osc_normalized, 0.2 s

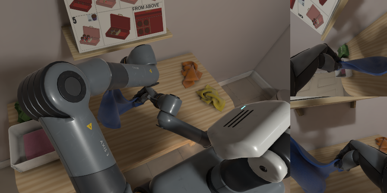R 513 -42 1002, 33 57 -75, 84 -54 -4, 0, tips 17 37 124, 24 50 125, 6 52 127, -13 48 121. L 530 76 1135, -18 38 -91, -93 -38 3, 0, tips 16 -45 123, 24 -55 126, 6 -52 126, -13 -47 121. Base. Camera 66 227 1757, 48 -34 -81, -46 -88 10

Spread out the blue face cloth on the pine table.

[-0.027, -0.009, 0.038, -0.096, 0.063, 0.095, 1.00, 0.000, 0.000, 0.000, 0.000, 0.000, 0.000, 0.000, 0.000, 0.000, 0.000, 0.000, 0.000, -0.022, 0.048, -0.023, -0.085, -0.027, -0.077, 1.00, 0.000, 0.000, 0.000, 0.000, 0.000, 0.000, 0.000, 0.000, 0.000, 0.000, 0.000, 0.000, 0.000, 0.000, 0.000]
